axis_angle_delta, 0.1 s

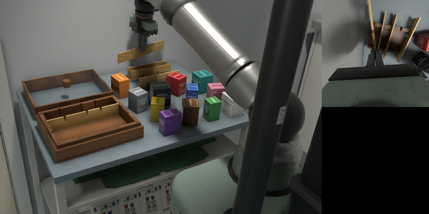R 764 -37 115, 10 0 -100, -97 -24 -10, 3. Base. Camera -416 553 620, 75 -44 -50, -48 -88 4

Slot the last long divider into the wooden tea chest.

position: -1.9 1.8 0.3; rotation: -0.09 0.06 0.99 9.3; gripper: 0.0
base: 0.0 0.0 0.0
